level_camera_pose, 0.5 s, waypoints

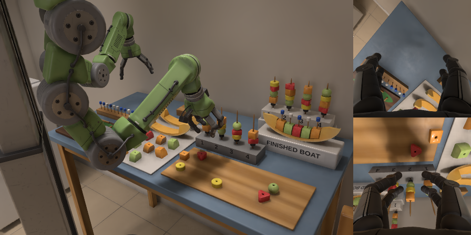R 67 468 890, 25 92 30, -77 0 63, 41, tips 18 -28 146, 18 28 146, -18 28 146, -18 -28 146. L -228 408 1408, 8 98 19, 99 -10 7, 126, tips 18 74 147, 18 -74 147, -18 -74 147, -18 74 147. Base. Camera 583, -3 43 90, 100 8 0
R517617472525592530423500563041t500500500i500500500m500500500r500500500 L443602602508598519599490507126t500500500i500500500m500500500r500500500 B500500500

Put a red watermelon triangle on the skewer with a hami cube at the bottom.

R510628469525592530423500563041i500501500
